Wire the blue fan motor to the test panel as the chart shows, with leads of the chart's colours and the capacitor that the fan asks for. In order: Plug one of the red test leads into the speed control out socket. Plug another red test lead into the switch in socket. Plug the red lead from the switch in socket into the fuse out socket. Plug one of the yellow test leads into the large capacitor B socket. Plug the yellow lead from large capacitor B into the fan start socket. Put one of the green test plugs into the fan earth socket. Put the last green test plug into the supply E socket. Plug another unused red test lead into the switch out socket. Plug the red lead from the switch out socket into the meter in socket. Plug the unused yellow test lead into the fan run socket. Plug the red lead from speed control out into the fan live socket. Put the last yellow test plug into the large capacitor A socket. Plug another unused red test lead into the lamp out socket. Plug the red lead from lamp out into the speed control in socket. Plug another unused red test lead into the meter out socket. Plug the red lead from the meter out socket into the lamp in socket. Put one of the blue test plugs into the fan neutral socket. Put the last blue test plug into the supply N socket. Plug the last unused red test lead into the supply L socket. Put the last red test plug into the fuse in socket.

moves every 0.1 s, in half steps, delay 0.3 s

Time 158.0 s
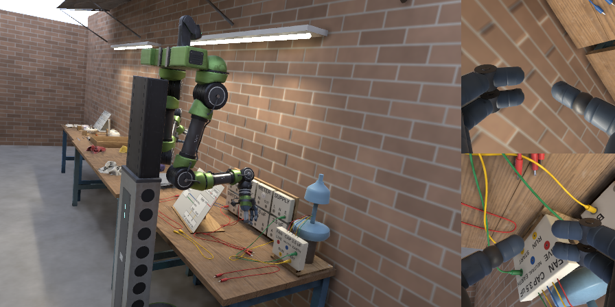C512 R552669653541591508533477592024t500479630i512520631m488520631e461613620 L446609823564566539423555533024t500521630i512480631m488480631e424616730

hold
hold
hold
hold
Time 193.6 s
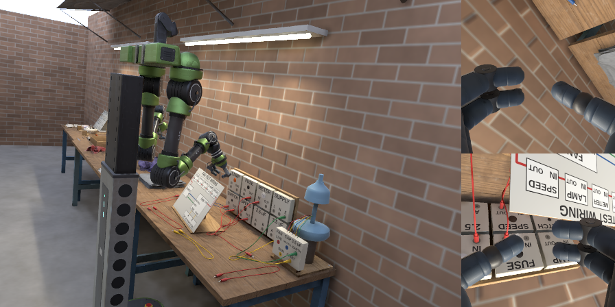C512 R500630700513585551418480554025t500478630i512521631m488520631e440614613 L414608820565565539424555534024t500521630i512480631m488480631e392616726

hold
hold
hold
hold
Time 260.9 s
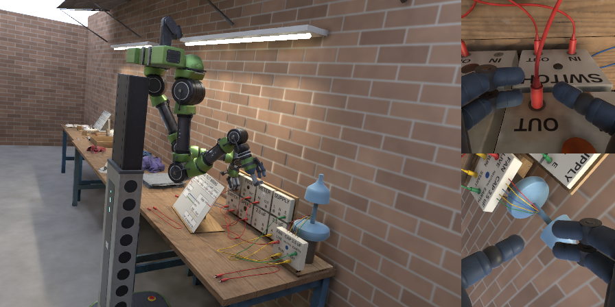C512 R552608625564566540505445583025t500479630i512520631m488520631e457616648 L526665765510599505457500590025t500522629i512480631m488480631e442605744

L497484498500500493500
L493470496500500484500
L483450501501496472500
L470436515499488464500
L447428540497478458500
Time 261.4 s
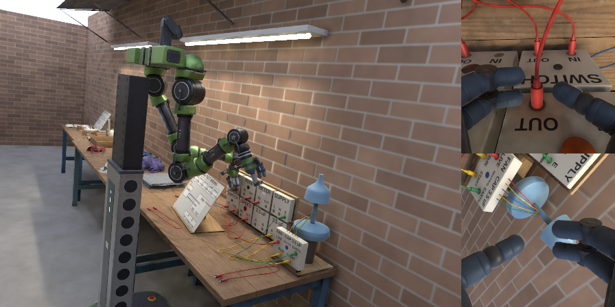C512 R552608625564566540505445583025t500479630i512520631m488520631e457616648 L526664764512599505457500590025t500522629i512480631m488480631e440606744

L430426565497468456500
L413430590496460457500
L405436606496454460500
L398442613496448465500
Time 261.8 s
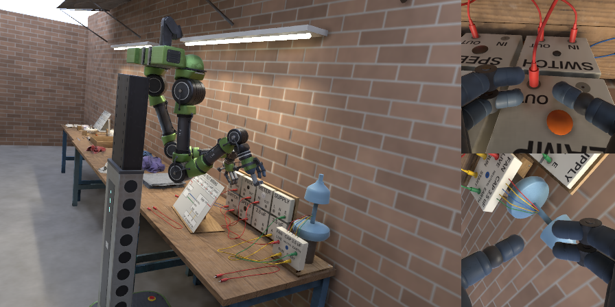C512 R552608625564566540505445583025t500479630i512520631m488520631e457616648 L522654768531595506451510587025t500522629i512480631m488480631e425612745

L394450616495446469500
L388456614496442472500
L385464612496440476500
L379474609495438478500
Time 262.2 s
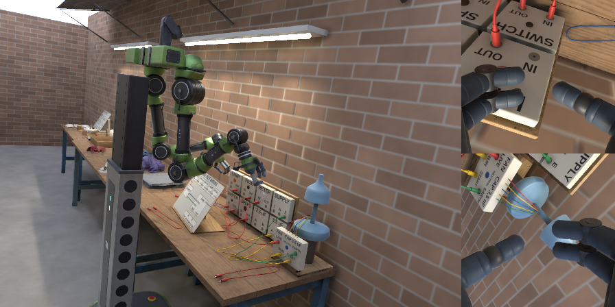C512 R552608625564566540505445583025t500479630i512520631m488520631e458616648 L507643785549586515434525571025t500522629i512480631m488480631e409615746

L375488604494434480500
L371508597491430480500
L370528590489426484500
L377556582485426491500
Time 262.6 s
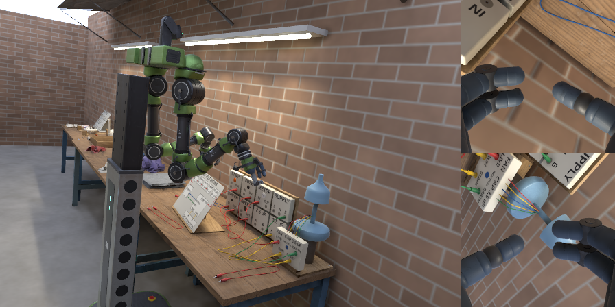C512 R552608625564566540505445583025t500479630i512520631m488520631e458616648 L488637804553579529419538545025t500522629i512480631m488480631e399616744

L388580577480428497500
L402600572477430503500
L413614569475434506500
L425624565473438509500
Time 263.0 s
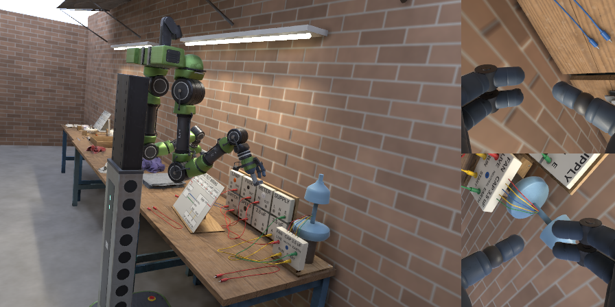C512 R552608625564566540505445583025t500479630i512520631m488520631e458616648 L468643819545578544412547506025t500522629i512480631m488480631e395616741

L433630560469440512500
L442628549469444516500
L446622539468450518500
L451612526470456519500
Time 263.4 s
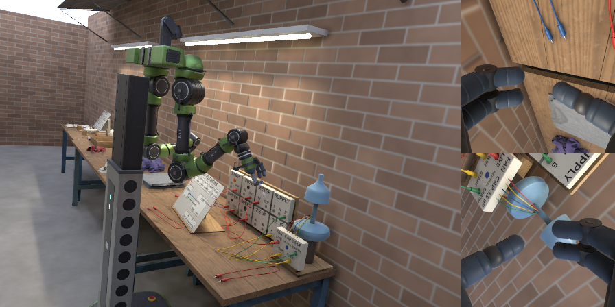C512 R552608625564566540505445583025t500479630i512520631m488520631e458616648 L455659829528584546415544471025t500522629i512480631m488480631e398616744

L455602517470462519500
L456592503469466521500
L458582493468472522500
L463566484471480520500
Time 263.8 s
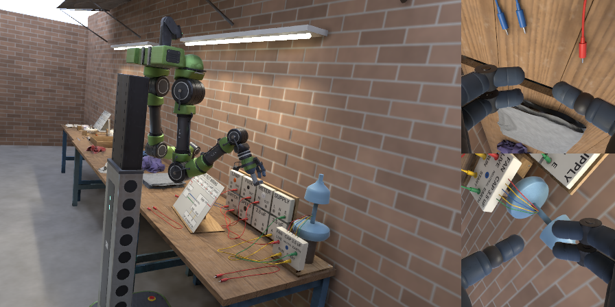C512 R552608625564566540505445583025t500479630i512520631m488520631e458616648 L444682837505594533426526438025t500522629i512480631m488480631e408614759

L472548481476488516500
L482528484485494509500
hold
hold
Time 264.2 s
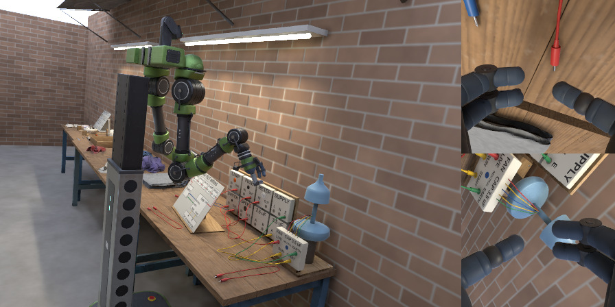C512 R552608625564566540505445583025t500479630i512520631m488520631e457616648 L437696836490598516435506424025t500522629i512480631m488480631e414611771

hold
hold
hold
hold
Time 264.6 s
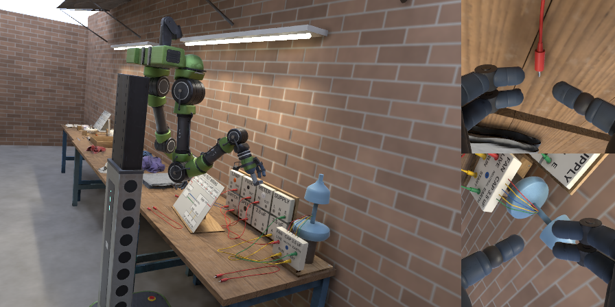C512 R552608625564566540505445583025t500479630i512520631m488520631e457616648 L436698834486598511436500423025t500522629i512480631m488480631e415610773

hold
L499500497
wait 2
L499514497504496498500t500498499i500501499m500501499
L498528496507492493500t500492495i500506497m500506497
L496542495511488490500t500498499i500502499m500502499
